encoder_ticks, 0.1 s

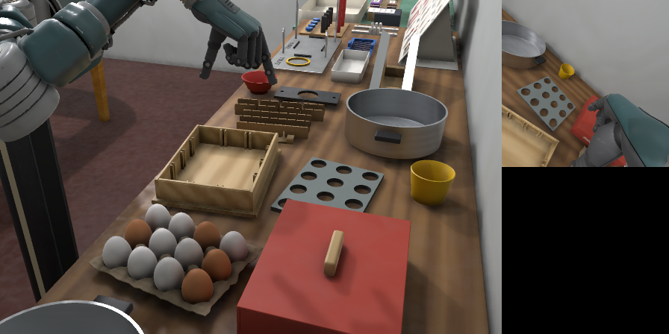R joints 88 58 -59 122 -109 97 -123, 492 -174 268, 0 0 -100, 100 0 0, 72, tips 15 -12 123, 16 105 124, 6 43 75, -10 40 66, -21 39 60. Torso joints 661. Base. Camera 690 -970 566, -19 84 -50, 98 22 0
3048,2708,1375,3433,813,3153,649,72,15,-12,123,16,105,124,6,43,75,-10,40,66,-21,39,60,661,0,0,2048

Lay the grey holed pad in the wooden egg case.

3048,2712,1377,3435,815,3152,648,72,15,-12,123,16,106,124,6,43,75,-10,40,66,-21,39,60,661,22,37,2011
